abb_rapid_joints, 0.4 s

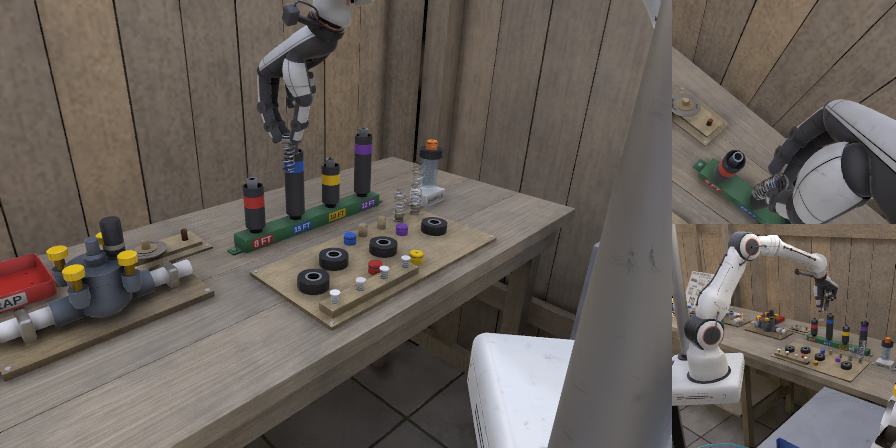R joints -37 28 82 7 42 -40, 596 487 1005, 0 -1 -100, 57 82 -1, 17, tips 21 46 176, 34 83 178, 9 85 177, -14 61 80, -31 59 72. Torso joints 488. Base. Camera -270 280 1218, 90 12 -41, 13 -99 1
MoveAbsJ [-37.4,28.3,81.7,7.3,42.0,-40.4], vmax, fine, tool0;
g_MoveTo 16.5;
Set_thumb [21.5,46.2,176.3];
Set_index [34.1,82.6,177.8];
Set_middle [8.7,85.4,177.1];
Set_ring [-14.3,60.6,79.7];
Set_little [-31.0,59.1,72.1];
Set_torso [488.5];
Set_base [0.0,0.0,0.0];

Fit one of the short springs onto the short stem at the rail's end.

MoveAbsJ [-43.1,31.5,76.8,2.0,41.8,-31.1], vmax, fine, tool0;
g_MoveTo 1.7;
Set_thumb [22.2,56.1,173.6];
Set_index [32.9,76.9,175.9];
Set_middle [8.5,82.0,175.6];
Set_ring [-14.6,60.7,79.5];
Set_little [-30.3,58.6,72.5];
Set_base [-0.2,0.1,0.0];
